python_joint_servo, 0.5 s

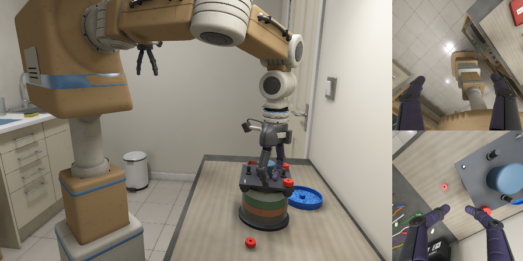R joints 80 87 -96 95 -74 -2 94, 258 -569 189, 0 1 -100, 100 6 0, 29, tips 0 -23 146, 0 22 146. L joints 128 13 -96 105 -83 36 -88, 327 117 443, 0 0 -100, 0 -100 0, 126, tips 0 75 146, 0 -74 147. Torso joints 670. Base. Camera -256 -869 467, 64 72 -25, 75 -67 -2
right.servo_j([1.389, 1.518, -1.671, 1.654, -1.285, -0.028, 1.640])
right.gripper.move(0.029)
right.move_thumb(0.000, -0.023, 0.146)
right.move_index(0.000, 0.022, 0.146)
left.servo_j([2.237, 0.228, -1.683, 1.828, -1.441, 0.637, -1.536])
left.gripper.move(0.126)
left.move_thumb(0.000, 0.075, 0.146)
left.move_index(0.000, -0.074, 0.147)
torso.move(0.670)
base.move(0.000, 0.000, 0.000)

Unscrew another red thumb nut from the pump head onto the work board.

right.servo_j([1.506, 1.298, -1.728, 1.320, -1.352, 0.040, 2.172])
right.move_thumb(0.000, -0.022, 0.146)
right.move_index(0.000, 0.023, 0.146)
left.servo_j([2.238, 0.230, -1.679, 1.834, -1.440, 0.637, -1.530])
base.move(0.000, 0.000, 0.001)
